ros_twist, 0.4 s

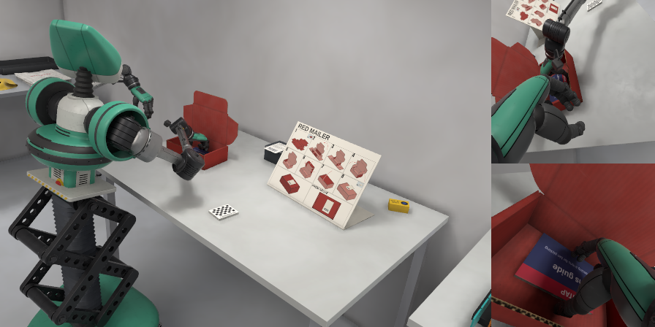R 623 -7 26, 18 0 -98, 98 -2 18, 83, tips 16 -2 124, 23 97 126, 7 96 125, -10 40 66, -22 39 59. L 483 221 179, -1 0 -100, -18 98 0, 26, tips 15 -26 124, 24 -67 125, 6 -67 126, -10 -40 66, -21 -39 60. Base. Camera -750 -1334 858, 73 55 -42, 62 -78 6

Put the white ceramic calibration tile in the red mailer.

right_twist: {linear: {x: 0.003, y: -0.001, z: 0.069}, angular: {x: -0.01, y: 0.07, z: 0.02}}
right_gripper: {position: 0.095}
right_thumb: {thumb_x: -0.001, thumb_y: -0.007, thumb_z: 0.000}
right_index: {index_x: 0.000, index_y: 0.005, index_z: 0.000}
right_middle: {middle_x: 0.000, middle_y: 0.005, middle_z: 0.000}
right_ring: {ring_x: 0.000, ring_y: 0.000, ring_z: 0.000}
right_little: {little_x: 0.000, little_y: 0.000, little_z: 0.000}
left_twist: {linear: {x: 0.000, y: 0.000, z: 0.000}, angular: {x: 0.00, y: 0.00, z: 0.00}}
left_gripper: {position: 0.026}
left_thumb: {thumb_x: 0.000, thumb_y: 0.000, thumb_z: 0.000}
left_index: {index_x: 0.000, index_y: 0.000, index_z: 0.000}
left_middle: {middle_x: 0.000, middle_y: 0.000, middle_z: 0.000}
left_ring: {ring_x: 0.000, ring_y: 0.000, ring_z: 0.000}
left_little: {little_x: 0.000, little_y: 0.000, little_z: 0.000}
cmd_vel: {linear: {x: 0.000, y: 0.000}, angular: {z: 0.000}}
